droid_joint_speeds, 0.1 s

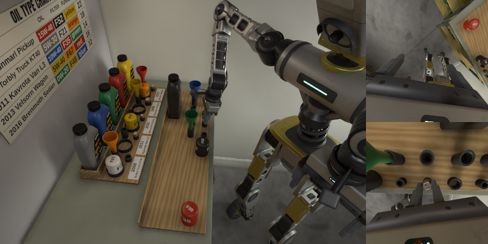R joints 52 100 -108 138 -147 49 85, 191 -370 50, 16 -7 -99, -40 -92 0, 23. L joints 108 59 -82 124 -69 104 -112, 333 216 354, 0 0 -100, 0 -100 0, 110. Torso joints 479. Base. Camera 690 278 812, -36 -62 -69, -86 50 0

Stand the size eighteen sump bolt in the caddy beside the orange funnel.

[-0.07, 0.07, 0.06, -0.03, 0.08, -0.18, -0.48, 1.00, 0.00, 0.00, 0.00, 0.00, 0.00, 0.00, 0.00, 0.00, 0.000, 0.000, 0.000, 0.00]
